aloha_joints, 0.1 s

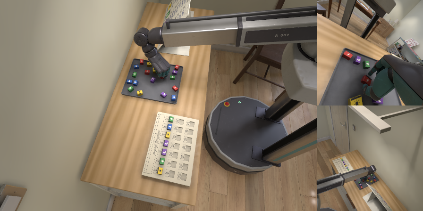R joints -9 77 282 18 -109 -151, 671 145 30, 0 0 -100, -95 32 0, 13, tips 15 25 122, 15 69 123, 6 36 87, -9 31 78, -18 32 70. Torso joints 705. Base. Camera 496 779 855, 14 -47 -87, -95 -31 1
[-0.166, 1.340, 0.282, 0.307, -1.911, -2.633, 0.14, 0.015, 0.025, 0.122, 0.015, 0.069, 0.123, 0.006, 0.036, 0.087, -0.009, 0.031, 0.078, -0.018, 0.032, 0.070, 0.705, 0.000, 0.000, 0.000]

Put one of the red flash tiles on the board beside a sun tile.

[-0.166, 1.334, 0.283, 0.306, -1.905, -2.636, 0.07, 0.015, 0.029, 0.122, 0.015, 0.065, 0.123, 0.007, 0.036, 0.087, -0.009, 0.031, 0.079, -0.018, 0.033, 0.071, 0.705, 0.000, 0.000, 0.000]
